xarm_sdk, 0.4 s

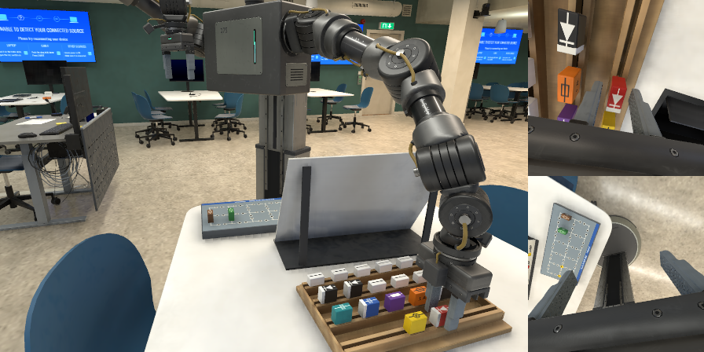R 301 -99 455, 0 0 -100, 0 -100 0, 110. L 369 746 54, 0 0 -100, 54 84 0, 36. Base. Camera 936 812 479, -71 -62 -32, -66 75 0
right.set_servo_cartesian([300.8, -98.8, 454.8, 180.0, 0.1, -0.1])
right.set_gripper_position(850)
left.set_servo_cartesian([368.6, 745.8, 54.4, 179.9, 0.1, 147.2])
left.set_gripper_position(278)
base.move(0.0, 0.0, 0.0)

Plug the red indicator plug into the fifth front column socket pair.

right.set_servo_cartesian([300.2, -99.2, 454.9, 180.0, 0.1, -0.1])
left.set_servo_cartesian([367.2, 745.7, 48.8, 179.8, 0.1, 147.3])
left.set_gripper_position(0)
